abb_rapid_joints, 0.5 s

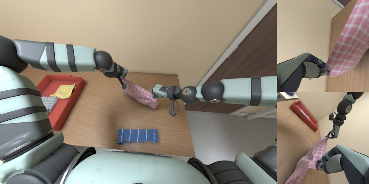R joints 142 39 32 138 4 14 -67, 413 -59 193, 21 17 -96, 50 82 26, 0, tips 10 31 105, 16 39 104, 4 41 106, -8 36 47. L joints 132 30 55 117 57 15 -43, 524 149 207, 18 33 -93, -88 47 0, 0, tips 14 -37 105, 23 -41 105, 5 -39 105, -8 -36 47. Torso joints 716. Base. Head 5 55. Camera 126 6 638, 57 5 -82, 9 -100 0
T_ROB_R: MoveAbsJ [142.4,38.6,31.5,137.6,4.2,14.4,-67.3], vmax, fine, tool0;
T_ROB_R: g_MoveTo 0.0;
T_ROB_R: Set_thumb [9.8,31.2,104.8];
T_ROB_R: Set_index [16.3,39.4,104.4];
T_ROB_R: Set_middle [3.7,41.3,105.5];
T_ROB_R: Set_ring [-8.4,36.1,46.5];
T_ROB_L: MoveAbsJ [132.2,29.7,55.1,117.0,56.7,15.2,-42.6], vmax, fine, tool0;
T_ROB_L: g_MoveTo 0.0;
T_ROB_L: Set_thumb [13.7,-36.9,105.0];
T_ROB_L: Set_index [22.9,-41.1,105.2];
T_ROB_L: Set_middle [4.7,-39.3,105.1];
T_ROB_L: Set_ring [-8.4,-35.8,47.2];
Set_torso [715.7];
Set_base [0.0,0.0,0.0];
Set_head [5.0,55.0];

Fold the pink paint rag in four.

T_ROB_R: MoveAbsJ [136.3,38.0,31.5,139.6,1.0,18.2,-67.9], vmax, fine, tool0;
T_ROB_R: Set_thumb [15.0,54.4,95.1];
T_ROB_R: Set_index [16.3,29.3,100.1];
T_ROB_R: Set_middle [4.3,30.9,99.4];
T_ROB_R: Set_ring [-8.4,36.2,46.5];
T_ROB_L: MoveAbsJ [130.1,32.7,53.5,123.6,56.7,21.4,-40.3], vmax, fine, tool0;
T_ROB_L: Set_thumb [14.8,-59.2,94.9];
T_ROB_L: Set_index [16.8,-30.3,100.3];
T_ROB_L: Set_middle [3.9,-29.5,99.0];
T_ROB_L: Set_ring [-8.4,-35.1,47.4];
Set_torso [714.3];
